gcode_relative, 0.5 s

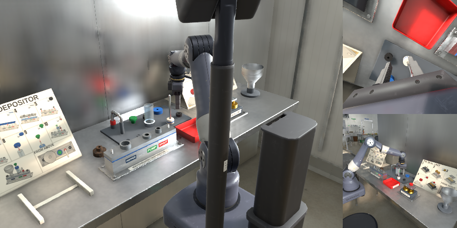R 526 -253 1000, 0 0 -100, -70 72 1, 48. Base. Camera -495 692 1647, 67 -59 -45, -67 -74 -2

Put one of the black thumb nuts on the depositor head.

G91 G1 X20.3 Y-24.5 Z-42.9 A-0.3 B0.1 C12.9 S47.7
